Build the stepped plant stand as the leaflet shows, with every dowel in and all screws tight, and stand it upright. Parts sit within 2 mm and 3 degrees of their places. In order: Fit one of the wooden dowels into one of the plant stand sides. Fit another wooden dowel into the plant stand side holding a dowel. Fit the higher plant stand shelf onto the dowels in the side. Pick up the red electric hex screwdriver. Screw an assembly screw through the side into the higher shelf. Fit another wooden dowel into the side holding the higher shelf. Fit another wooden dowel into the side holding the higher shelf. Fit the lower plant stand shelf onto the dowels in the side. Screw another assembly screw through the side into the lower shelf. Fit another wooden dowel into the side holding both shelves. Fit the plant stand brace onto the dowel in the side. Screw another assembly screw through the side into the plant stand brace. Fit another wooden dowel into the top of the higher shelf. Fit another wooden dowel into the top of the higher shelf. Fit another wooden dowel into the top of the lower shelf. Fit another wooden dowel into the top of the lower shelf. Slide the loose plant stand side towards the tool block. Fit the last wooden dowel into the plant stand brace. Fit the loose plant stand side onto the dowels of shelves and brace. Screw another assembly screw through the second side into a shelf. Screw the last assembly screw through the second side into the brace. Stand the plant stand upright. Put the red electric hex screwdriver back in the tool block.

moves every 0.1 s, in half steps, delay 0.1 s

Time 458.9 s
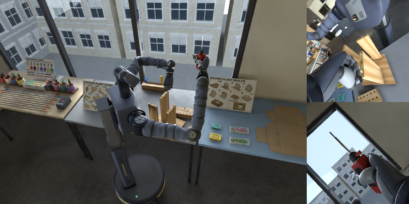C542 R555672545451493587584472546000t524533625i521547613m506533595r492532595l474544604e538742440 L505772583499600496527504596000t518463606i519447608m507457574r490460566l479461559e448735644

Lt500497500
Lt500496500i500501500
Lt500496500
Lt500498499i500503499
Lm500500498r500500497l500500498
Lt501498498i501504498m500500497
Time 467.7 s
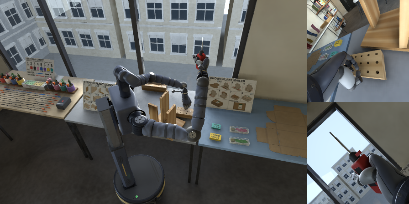C542 R555673545451493587584472546000t524533625i521547613m506533595r492532595l474544604e538742440 L547841598499600500475500597000t518465606i519446608m506456568r490459560l479460555e471766626

L497440500
L490428490498502499500
L480420471498508499500
L471416456500514500500
L467414448500514500500
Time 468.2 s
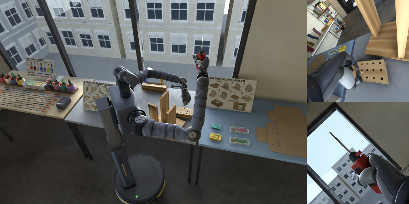C542 R555673546451493587584472546000t524533625i521547613m506533595r492532595l474544604e538742440 L543822592500600500481500598000t518464606i519446608m506456568r490459560l479460555e467756632

L467414445500514500500
L467414445499514502500t500497499i501504498
L470412445499514502500m500500499r500500499l500499499
L471412443499514502500t500496499m500500498r500499498l500499498
L470414442500514500500t500495498i501505497
